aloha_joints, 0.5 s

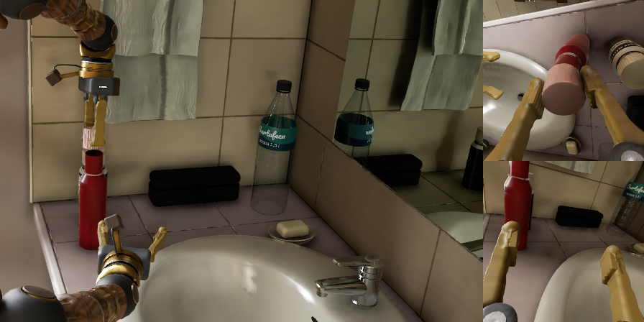R joints 72 2 72 67 59 -25 20, 495 231 132, 18 98 0, 98 -18 -3, 95. L joints 130 -6 -55 96 -127 75 128, 424 427 244, -2 -22 -97, -29 93 -20, 40. Torso joints 443. Camera 403 -939 790, 22 90 -39, 98 -19 10
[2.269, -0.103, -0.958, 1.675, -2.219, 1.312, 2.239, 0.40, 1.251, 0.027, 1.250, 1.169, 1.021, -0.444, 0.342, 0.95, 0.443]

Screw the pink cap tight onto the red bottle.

[2.360, -0.011, -0.807, 1.675, -2.362, 1.182, 2.335, 0.38, 1.251, 0.027, 1.251, 1.170, 1.021, -0.443, 0.341, 0.95, 0.443]
